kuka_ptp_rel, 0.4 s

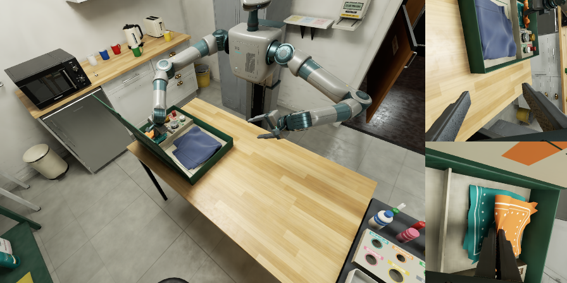R joints 84 19 -105 64 -110 94 -132, 746 -278 66, 4 -52 -86, -2 -86 52, 3. L joints 36 74 -30 110 -54 76 -154, 486 322 248, 1 -79 -61, 0 -61 79, 90. Torso joints 743. Base. Camera 1126 702 978, -45 -51 -74, -66 74 -11

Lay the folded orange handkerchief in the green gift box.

R: PTP_REL {A1 -1.19, A2 -3.06, A3 -1.03, A4 -3.18, A5 -0.85, A6 0.38, A7 0.41}
R: GRIP(1.0)
